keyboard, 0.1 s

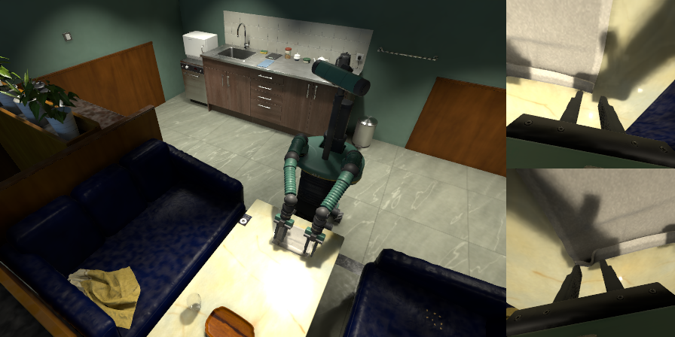R 163 1379 958, -23 90 -37, 85 0 -52, 37. L 327 1378 858, -23 90 -37, 85 0 -52, 32. Base. Camera 2131, 0 65 76, 100 0 0

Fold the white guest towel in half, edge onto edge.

R> a2 r9 w4 z14 L> d2 r8 w1
